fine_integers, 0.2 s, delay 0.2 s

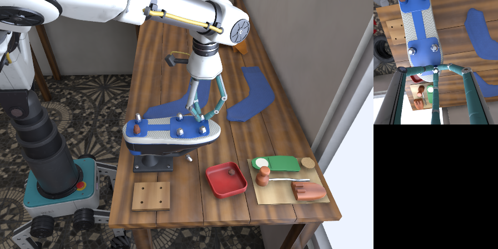R 553 -290 169, 0 0 -100, 74 67 0, 12, tips 0 -12 198, 11 6 199, -11 7 199. Base. Camera 386 -862 710, 16 70 -70, 98 -20 1
55275,-28954,16915,-12757,-28695,-45,1225,0,-1203,19810,1111,587,19908,-1116,661,19874,0,0,0

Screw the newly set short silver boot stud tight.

55244,-28901,17074,-3616,-31165,-55,1737,0,-1402,19826,1384,766,19951,-1395,778,19926,2,-1,0
